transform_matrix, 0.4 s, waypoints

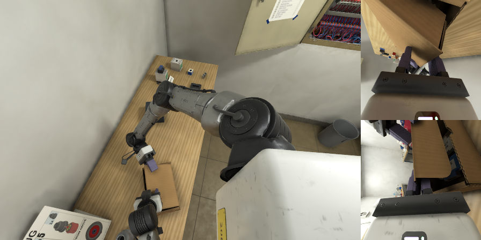R 316 -285 115, -62 76 -21, 47 13 -88, 6. L 299 -167 136, 8 -53 -84, 95 29 -9, 41. Base. Head -85 57. Camera 167 -69 896, 5 -54 -84, -100 -9 0
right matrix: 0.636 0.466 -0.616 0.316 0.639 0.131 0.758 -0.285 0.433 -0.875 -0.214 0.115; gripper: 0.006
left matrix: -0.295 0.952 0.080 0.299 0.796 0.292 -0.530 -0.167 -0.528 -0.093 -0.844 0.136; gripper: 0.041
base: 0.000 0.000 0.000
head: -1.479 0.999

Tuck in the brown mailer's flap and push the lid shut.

right matrix: 0.681 0.352 -0.642 0.323 0.651 0.110 0.751 -0.282 0.335 -0.930 -0.154 0.103; gripper: 0.000
left matrix: -0.365 0.931 -0.029 0.305 0.775 0.286 -0.564 -0.163 -0.516 -0.228 -0.825 0.115; gripper: 0.064
